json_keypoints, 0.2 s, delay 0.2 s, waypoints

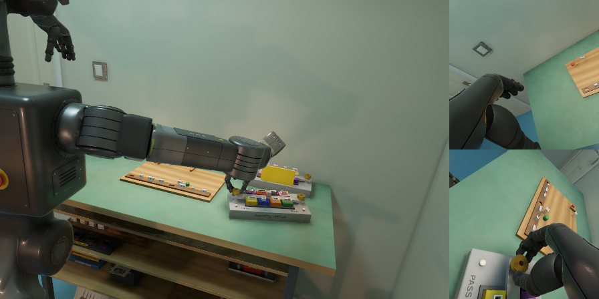R 450 -494 81, 0 0 -100, 19 98 0, 20, tips 15 30 124, 25 66 125, 6 64 125, -10 43 56, -22 42 51. L 386 124 500, 0 0 -100, -100 0 0, 96, tips 15 12 123, 21 -106 124, 4 -106 125, -13 -107 122, -28 -104 102. Base. Camera -558 -544 598, 93 10 -34, 14 -99 9
{"right": {"points": [449.4, -494.1, 200.7, 445.8, -514.1, 80.8, 453.4, -474.8, 80.7], "thumb": [14.7, 30.1, 123.9], "index": [24.6, 66.3, 125.0], "middle": [5.9, 63.9, 124.5], "ring": [-10.0, 43.1, 55.7], "little": [-21.8, 41.7, 51.1]}, "left": {"points": [386.7, 123.6, 619.9, 328.2, 123.7, 500.1, 444.2, 123.6, 499.6], "thumb": [15.1, 12.0, 123.1], "index": [21.1, -105.7, 124.2], "middle": [4.0, -106.2, 125.3], "ring": [-12.5, -106.9, 121.5], "little": [-28.1, -104.4, 102.2]}, "base": [0.0, 0.0, 0.000]}

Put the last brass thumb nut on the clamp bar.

{"right": {"points": [445.8, -494.9, 200.9, 435.9, -501.3, 80.9, 457.4, -488.0, 81.0], "thumb": [17.0, 46.7, 118.6], "index": [22.7, 56.6, 122.2], "middle": [5.7, 57.7, 122.5], "ring": [-9.9, 42.7, 55.9], "little": [-21.3, 41.2, 51.6]}, "left": {"points": [386.2, 124.1, 619.9, 328.0, 124.0, 500.0, 444.0, 124.1, 499.8]}, "base": [0.2, 0.4, 0.000]}
